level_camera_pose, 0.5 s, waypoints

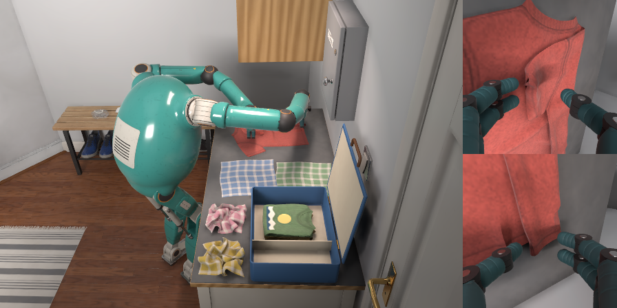R 313 1142 1823, 10 87 49, 4 -49 87, 41, tips 0 -29 145, 12 28 146, -12 29 146. L 51 1138 1754, 3 78 63, 5 -63 77, 49, tips 0 33 145, 12 -32 146, -12 -32 146. Base. Camera 1187, -3 59 80, 100 4 0
R578785706510587549504451587041t500500500i500500500m500500500 L513784688503578563505437577049t500500500i500500500m500500500 B500500500

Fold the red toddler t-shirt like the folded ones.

R572770681508599510506490599040 L508768670501599513507487599049
